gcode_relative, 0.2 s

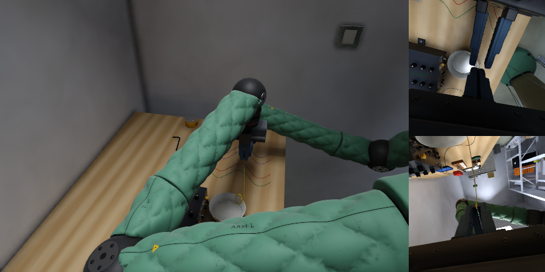R 622 181 189, -69 71 -14, -72 -70 0, 15. L 602 202 198, 1 -1 -100, -72 -70 0, 3. Camera 122 668 758, 67 -45 -59, -57 -82 -2

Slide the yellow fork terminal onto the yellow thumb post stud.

T1 G91 G1 X-2.0 Y1.5 Z-0.3
T2 G91 G1 X0.0 Y-0.4 Z-0.3 A0.0 B0.0 C0.0 S0.0
